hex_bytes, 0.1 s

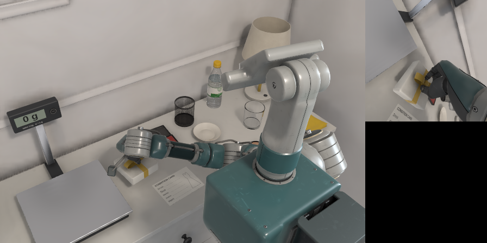R -142 873 826, 27 92 27, -71 0 70, 2, tips 15 36 124, 15 62 125, 7 44 64, -10 41 57, -21 40 52. Camera 965, 1 65 76, 100 -2 0

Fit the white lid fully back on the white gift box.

72C7927EC825802860FFF800800800800800800800800800800800800800800800
